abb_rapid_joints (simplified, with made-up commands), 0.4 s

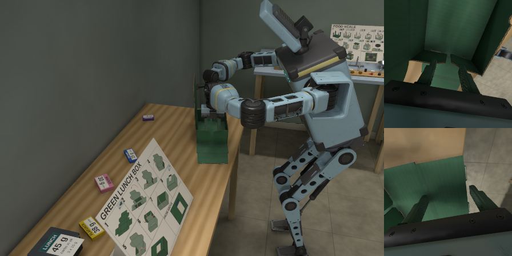R joints 96 46 -80 95 78 -85 47, 523 -246 14, 0 5 -100, 3 -100 -5, 90. L joints 113 28 -91 95 87 -87 -22, 519 111 90, 1 0 -100, -100 -2 -1, 49. Torso joints 414. Base. Camera 550 1523 904, 4 -87 -50, -100 -4 -2
T_ROB_R: MoveAbsJ [95.9,45.5,-79.9,95.4,77.9,-84.7,47.2], v10, fine, tool0;
T_ROB_R: g_MoveTo 90.2;
T_ROB_L: MoveAbsJ [113.2,28.0,-91.3,94.7,86.9,-87.4,-22.1], v10, fine, tool0;
T_ROB_L: g_MoveTo 49.0;
Set_torso [414.0];
Set_base [0.0,0.0,0.0];

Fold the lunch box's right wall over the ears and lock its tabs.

T_ROB_R: MoveAbsJ [96.0,43.5,-80.0,95.0,77.4,-85.3,48.7], v30, fine, tool0;
T_ROB_L: MoveAbsJ [112.1,27.9,-92.0,93.9,86.6,-86.8,-22.8], v20, fine, tool0;
T_ROB_L: g_MoveTo 50.6;
Set_base [0.2,0.0,0.0];
